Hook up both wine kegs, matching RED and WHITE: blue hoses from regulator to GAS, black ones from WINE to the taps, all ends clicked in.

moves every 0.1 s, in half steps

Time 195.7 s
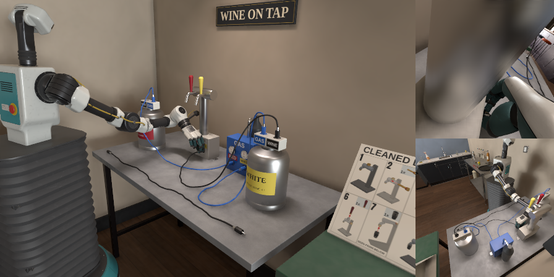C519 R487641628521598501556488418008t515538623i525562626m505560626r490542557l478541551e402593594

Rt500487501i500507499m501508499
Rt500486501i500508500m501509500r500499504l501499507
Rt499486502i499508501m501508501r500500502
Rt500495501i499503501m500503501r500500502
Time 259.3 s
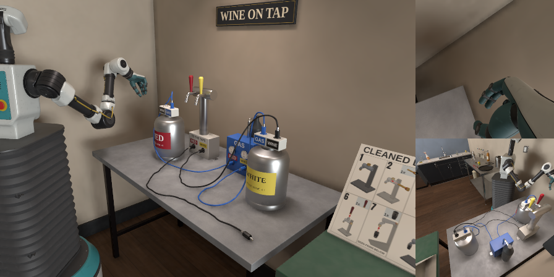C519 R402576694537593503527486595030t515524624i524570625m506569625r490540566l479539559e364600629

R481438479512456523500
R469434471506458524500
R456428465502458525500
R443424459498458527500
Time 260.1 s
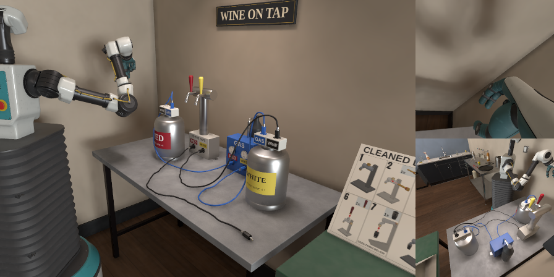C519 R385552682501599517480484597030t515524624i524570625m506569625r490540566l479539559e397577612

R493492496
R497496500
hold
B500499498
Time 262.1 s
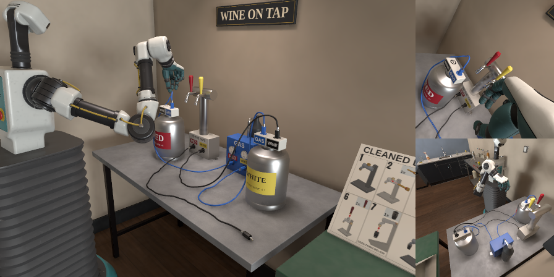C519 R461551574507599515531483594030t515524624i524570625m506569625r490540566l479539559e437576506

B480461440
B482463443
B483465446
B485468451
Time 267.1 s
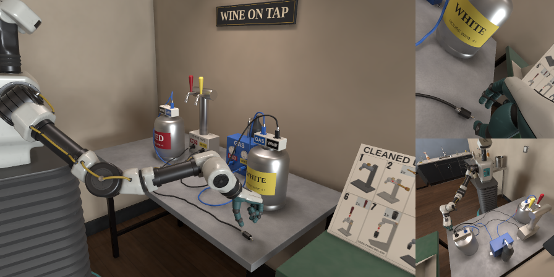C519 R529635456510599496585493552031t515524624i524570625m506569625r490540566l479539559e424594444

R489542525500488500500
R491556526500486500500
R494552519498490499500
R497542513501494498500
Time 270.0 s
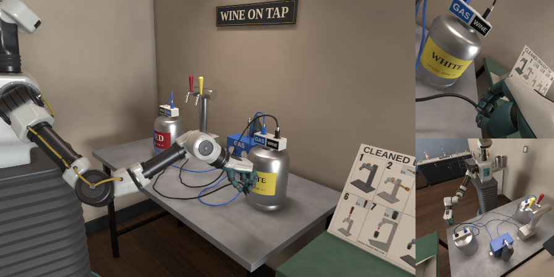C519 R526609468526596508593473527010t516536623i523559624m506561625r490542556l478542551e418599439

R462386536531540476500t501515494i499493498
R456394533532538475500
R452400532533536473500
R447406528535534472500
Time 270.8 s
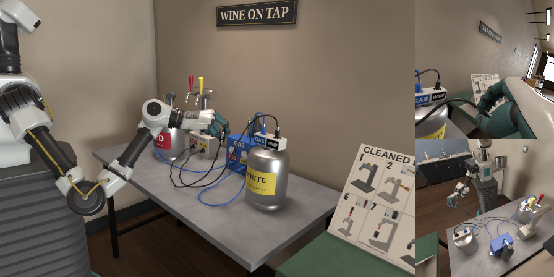C519 R506569480568568527572443460009t516535623i523559624m506561625r490543556l478542551e410608442

R434434510540526471500
R434438507539524473500
R431440504542524472500
R428442499542524472500
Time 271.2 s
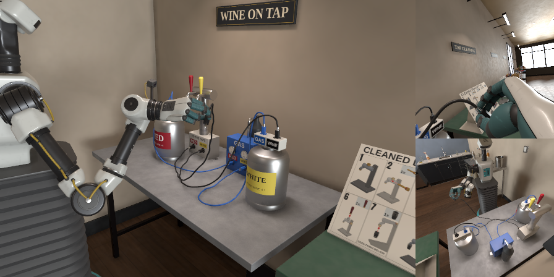C519 R493555481585543530550447432009t516535623i523559624m506561625r490543556l478542551e405616456

R426444495542524472500
R427446490540522474500
R430450490539518478500
R437458491534516482500
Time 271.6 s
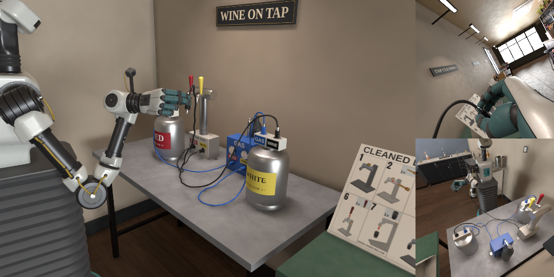C519 R478544478595518524530464412009t516535623i523559624m506561625r490543556l478542551e400619475

R448466493527512484500
R471478497516508490500
hold
hold
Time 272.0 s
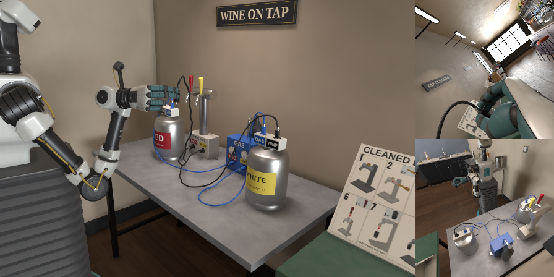C519 R472539477598508520521474406009t516535623i523559624m506561625r490543556l478542551e398619485

hold
R496496502
hold
hold
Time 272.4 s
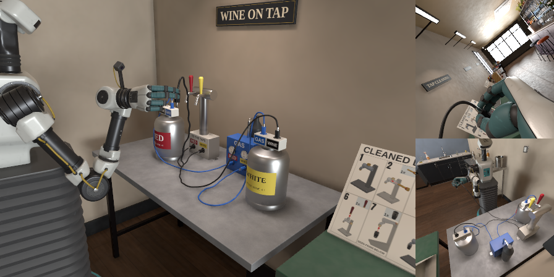C519 R472539477598508520521474406009t516535623i523559624m506561625r490543556l478542551e398619485

B501501503
B502503510
B504505520
B506508531
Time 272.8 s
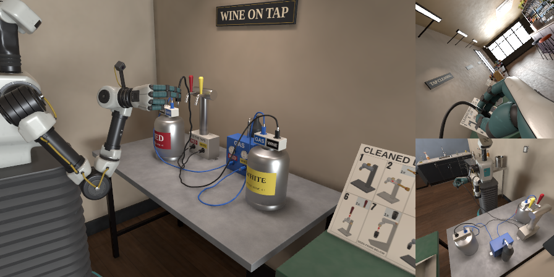C519 R472539482597508523524474407009t516535623i523559624m506561625r490543556l478542551e398619489

B508511541
B510514550
B512516558
B513517565
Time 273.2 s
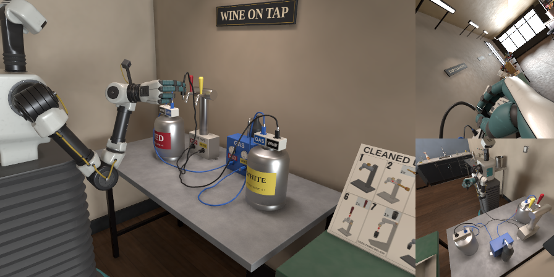C519 R474539510593508537538474411009t516535623i523559624m506561625r490543556l478542551e400619507

B513519570
B514520574
B515521578
B515522580
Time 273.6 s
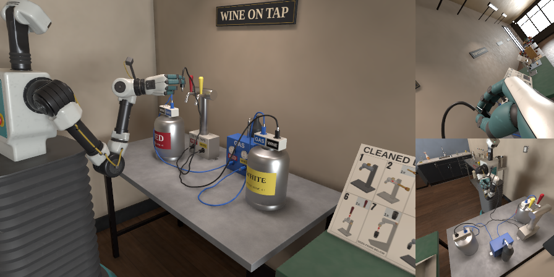C519 R471539547584508554554474420009t516535623i523559624m506561625r490543556l478542551e398619532

B515522580
B515521579
B515521576
B514520573
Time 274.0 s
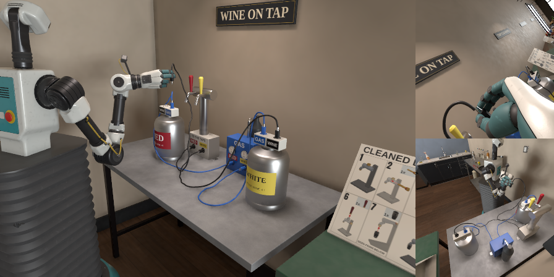C519 R453539596566508574573474437009t516535623i523559624m506561625r490543556l478542551e389619559

B513518567
B512516562
B510514554
B509512545
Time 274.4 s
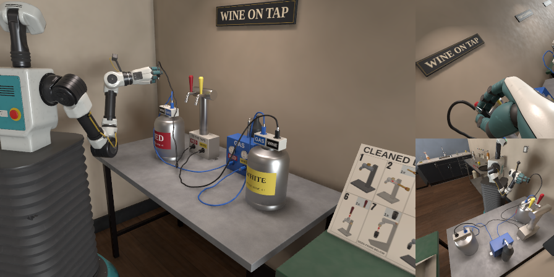C519 R434539627551508585584474452009t516535623i523559624m506561625r490543556l478542551e378619578

B507510536
B505507526
B503504516
hold
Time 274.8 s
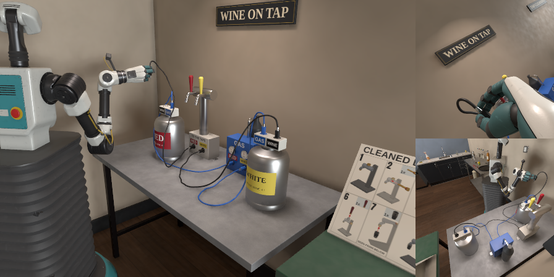C519 R423539639544508589587474459009t516535623i523559624m506560625r490543556l478542551e372619586

hold
hold
hold
hold
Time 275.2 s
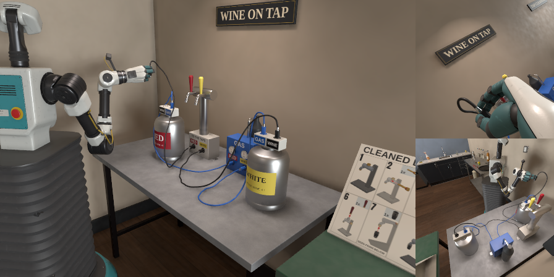C519 R424539639544508589588474459009t516535623i523559624m506560625r490543556l478542551e371619586

R496496499
hold
hold
hold
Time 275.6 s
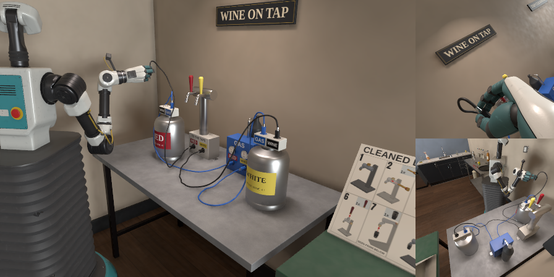C519 R423539639544508589588474459009t516535623i523559624m506560625r490543556l478542551e372619586

R517512496504512498500
R536528491508526499500
R550544487509540502500
R550548485510546503500
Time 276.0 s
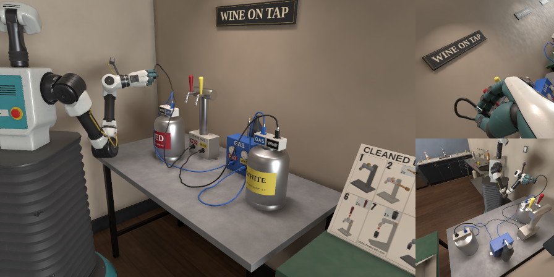C519 R431545637558505581580476445009t516535623i523559624m506560625r490543556l478542551e380621579

R540554484512548505500
R530556483510546506500
R523556488509542505500
R522554493507536504500
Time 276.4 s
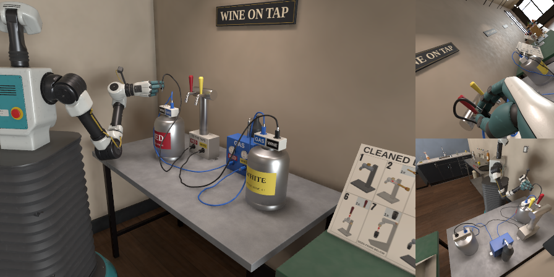C519 R439557634581502558558484420009t516535623i523559624m506560625r490543556l478542551e384621576

R521548497506530502500
R518538497506522502500
R510520498504512501500
hold
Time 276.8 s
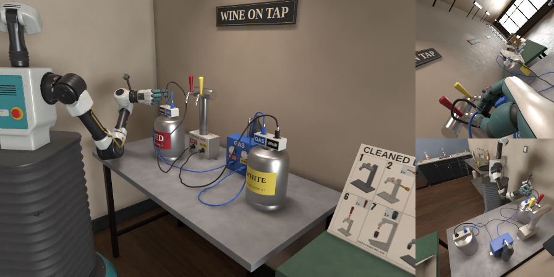C519 R444566633590501544544488411009t516535623i523559624m506560625r490543556l478542551e386620576

hold
hold
hold
hold
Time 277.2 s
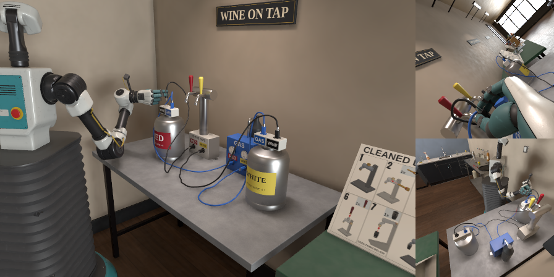C519 R444566633590501544544488411009t516535623i523559624m506560625r490543556l478542551e386620576

hold
hold
hold
hold
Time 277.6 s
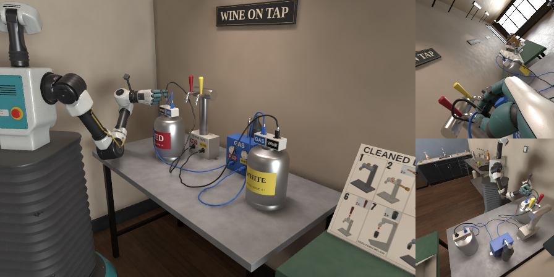C519 R444566633590501544544488411009t516535623i523559624m506560625r490543556l478542551e386620576

hold
hold
R490504521
R485510540
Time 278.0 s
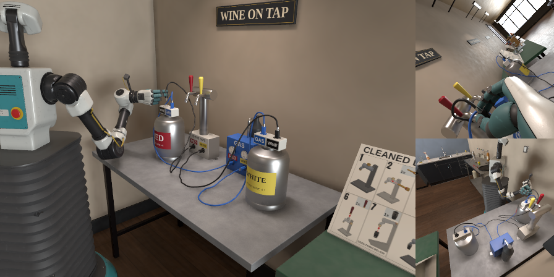C519 R443566634590501544544488411009t516535623i523559624m506560625r490543556l478542551e385620577

R483516548
R485520540498498499500
R491524523
R495522506
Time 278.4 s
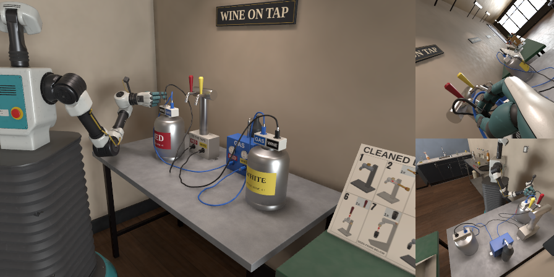C519 R441571643590501544544487411009t516535623i523559624m506560625r490543556l478542551e379620581

R498516499
R497510497
R497506497
R496506499
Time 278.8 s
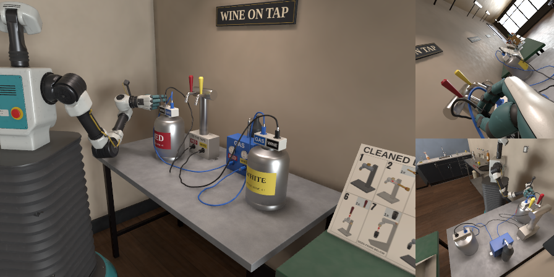C519 R441574643590501544544487411009t516535623i523559624m506560625r490543556l478542551e379621579

R498504499
R498504499
R498502499
R497502500
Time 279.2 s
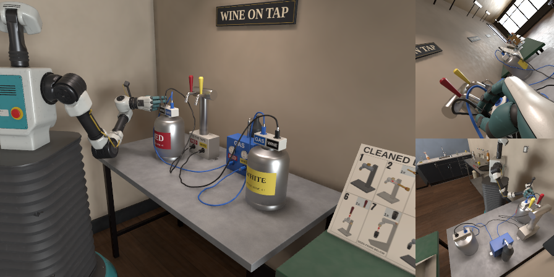C519 R441576643590501544544487411009t516535623i523559624m506561625r490543556l478542551e379621579

hold
hold
hold
R498502499498500499500
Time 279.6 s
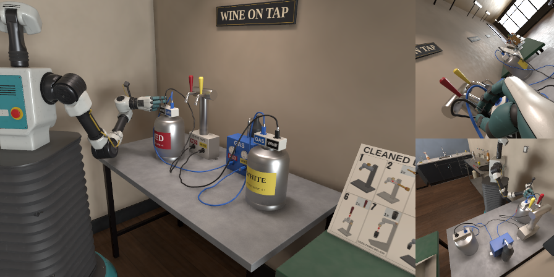C519 R441576643590501544544487411009t516535623i523559624m506561625r490543556l478542551e379621579

R497508500496500499500t501522492i498491497m499487495
R497512500496500499500t502523491i498490496m499486494
R499514502496500499500t501523491i498489496
R499512502i498488496m499485493
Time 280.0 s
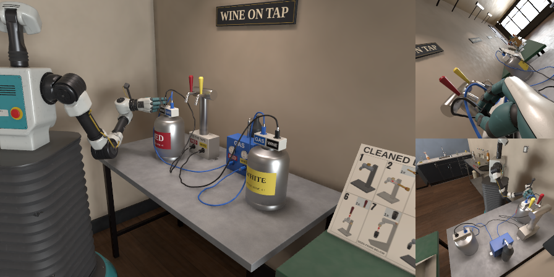C519 R441578643590501544544484411009t517537623i523560625m506561625r490543556l478542551e379621578

R499510502497500500500
hold
Rt500523490i498486495
hold
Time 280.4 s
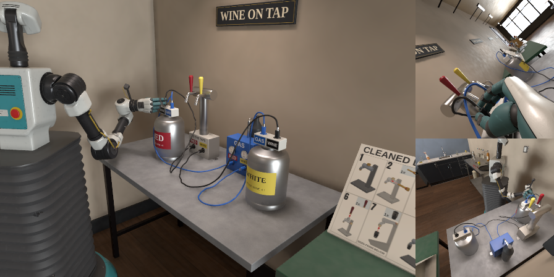C519 R441578643590500544543483412008t518538623i523561625m505561625r490543556l478542551e379622577

hold
R499508502
R497512503496500499500
R498518506491500498500
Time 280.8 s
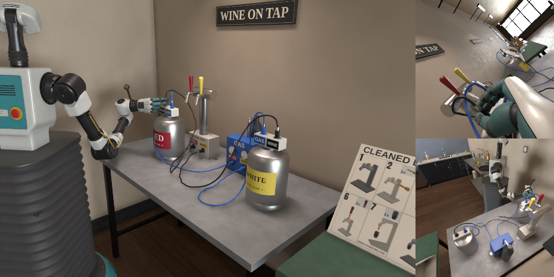C519 R441578643590500544543482412008t519538623i524561625m505561626r490543556l478542551e379622577

R499520507490500499500
R500522506492500501500
R500524506493498502500
R499524507493498502500
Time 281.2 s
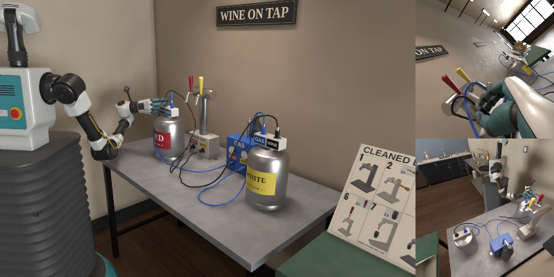C519 R441580643590500544543477413008t520539623i525562626m505562626r490543556l478542551e379622576

R498518506496500502500
R498516506
R501516508
R504514508
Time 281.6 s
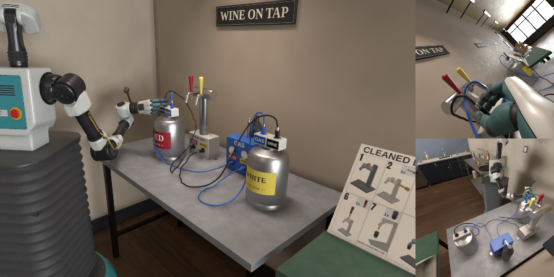C519 R440580644590499544542475413008t520540623i525563626m505562626r490543556l478542551e379622576

R503512505500498506500
R502508501505498507500
R500504500506500508500
R500500500506500508500
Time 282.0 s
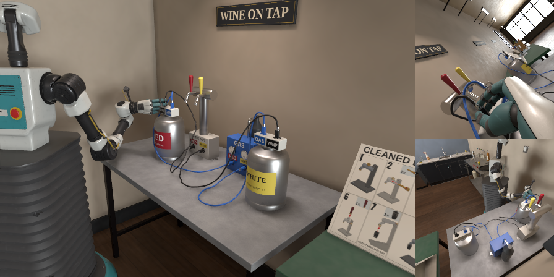C519 R440580643590500544543478412008t520539623i525562626m505562626r490543556l478542551e379622576

R500496500506500505500
R498496499506500505500
R498496499
hold
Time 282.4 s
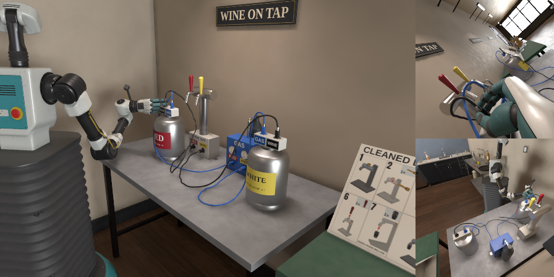C519 R440579643590501544544483412008t518538623i524561625m505562626r490543556l478542551e378622577

hold
R498492499
R498486499
hold
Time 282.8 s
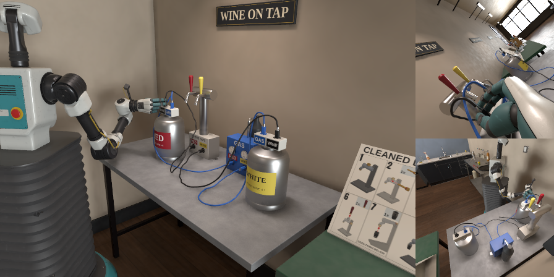C519 R441579643590502544544483412008t517538623i523560625m504562626r490543556l478542551e378622577

R498488499t501523490m501484493
Rt501515494i499492497m501489495r500499502l500499501
Rt499499499i500502499m501499498r500498506l500499503
Rt498488501i500509500m501507499l501497506
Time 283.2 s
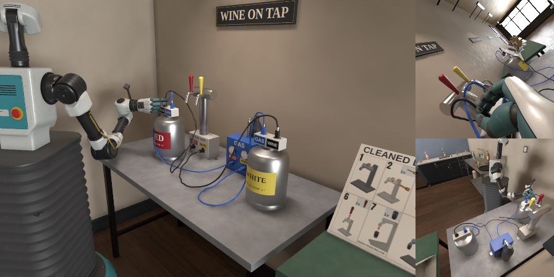C519 R441578643590502544544484412011t515535623i523561625m505562625r490541560l478541553e378622577

Rt499487501i500510500m501508499r500499507l501498507
Rt500488502m501508500
Rt500495500m500503500r500499503
Rt500499500r500500501
R495498496t500501500m500499500r500500501
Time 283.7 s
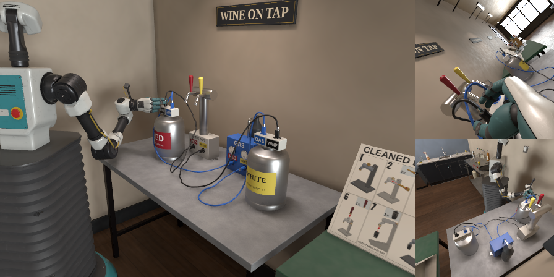C519 R441578643590501544544484412032t515524624i523570625m506570625r490540566l479539559e378621578

R478496489
R459494484
R445492490
R443492499
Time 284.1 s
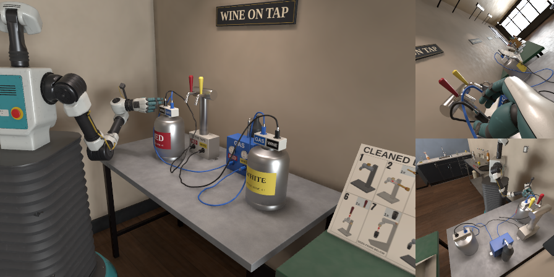C519 R434577641590502544544484412031t515524624i523570625m506570625r490540566l479539559e372623577

R462492502
R486496501
hold
hold
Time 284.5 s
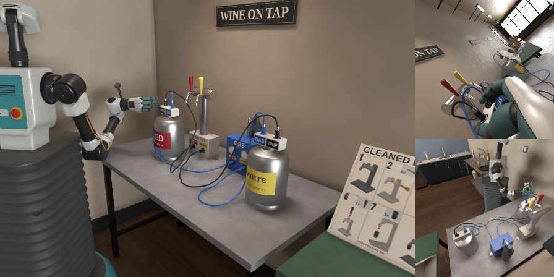C519 R429577642590502544544484412031t515524624i523570625m506570625r490540566l479539559e368623578

hold
hold
R488480492495506509500t500488500i500512500m500512500
R480464486493514518500t500485500i500514500m500515500
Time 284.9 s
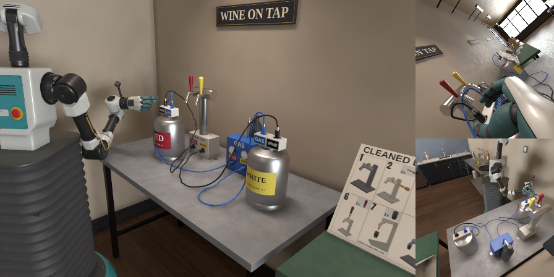C519 R428575641591506541542483411042t515519625i523576625m506575625r490540566l479539559e367623579

R476456485493518520500
R476458485492518519500
R480462486493516518500
R485470487494512513500
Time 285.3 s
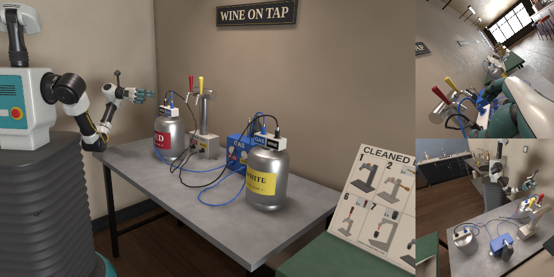C519 R424568638593521529533484407060t515509625i523584625m506584625r490540566l479539559e364617589

R491482492
hold
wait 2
R498496499500502500500
hold
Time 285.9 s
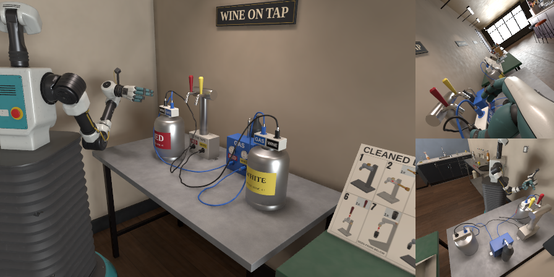C519 R424567637594523527531483407060t515509625i523584625m506584625r490540566l479539559e363616592

hold
hold
hold
R497496497
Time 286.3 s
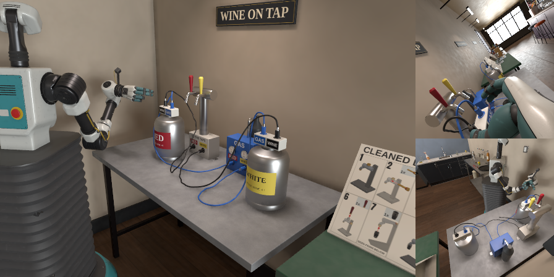C519 R424567637594523527531483406060t515509625i523584625m506584625r490540566l479539559e363615592

hold
hold
hold
hold
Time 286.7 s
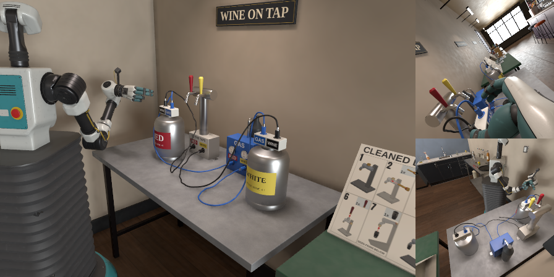C519 R424567637594523527531483406060t515509625i523584625m506584625r490540566l479539559e363615592

done
